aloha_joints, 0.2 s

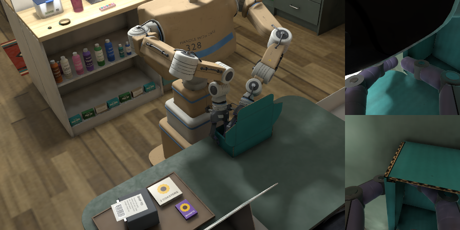R joints 97 1 -121 98 -73 -14 96, 395 -155 25, 26 -21 -94, 0 98 -22, 5, tips 0 -13 145, 0 9 145. L joints 73 0 -95 69 -27 -8 63, 457 -151 77, 24 -74 -63, 0 65 -76, 3, tips 0 6 141, 0 -14 147. Torso joints 411. Base. Camera 1357 -910 1196, -67 38 -64, 55 83 -9
[1.281, 0.002, -1.656, 1.211, -0.469, -0.136, 1.104, 0.02, 0.000, 0.006, 0.141, 0.000, -0.014, 0.147, 1.688, 0.021, -2.110, 1.718, -1.271, -0.245, 1.675, 0.04, 0.000, -0.013, 0.145, 0.000, 0.009, 0.145, 0.411, 0.000, 0.000, 0.000]

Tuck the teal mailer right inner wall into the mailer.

[1.296, -0.006, -1.648, 1.219, -0.508, -0.155, 1.123, 0.38, 0.000, 0.052, 0.151, 0.000, -0.014, 0.147, 1.694, 0.144, -2.085, 1.807, -1.184, -0.295, 1.637, 0.00, 0.000, 0.006, 0.135, 0.000, -0.010, 0.135, 0.410, 0.000, 0.000, 0.000]
